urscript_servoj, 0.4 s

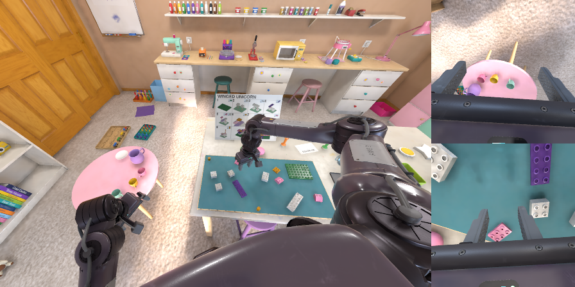R joints 69 59 -93 90 -70 -11 117, 459 -333 75, 0 0 -100, -3 100 0, 44. L joints -16 7 -11 131 12 -98 37, 395 185 157, 27 -3 -96, -56 81 -18, 110. Torso joints 781. Base. Head -22 48. Camera 127 -31 731, 62 -25 -75, -38 -93 0
servoj([1.2115, 1.0346, -1.6160, 1.5737, -1.2147, -0.1840, 2.0495]) # right
rq_move(154) # right
servoj([-0.2830, 0.1180, -0.1878, 2.2925, 0.2046, -1.7147, 0.6435]) # left
rq_move(0) # left
set_torso([0.781])
set_base([0.000, 0.000, 0.0000])
set_head([-0.3864, 0.8377])

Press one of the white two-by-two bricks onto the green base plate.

servoj([1.2029, 0.9316, -1.6030, 1.5501, -1.2349, -0.2097, 2.1129]) # right
set_base([0.000, 0.000, -0.0001])
set_head([-0.3880, 0.8390])
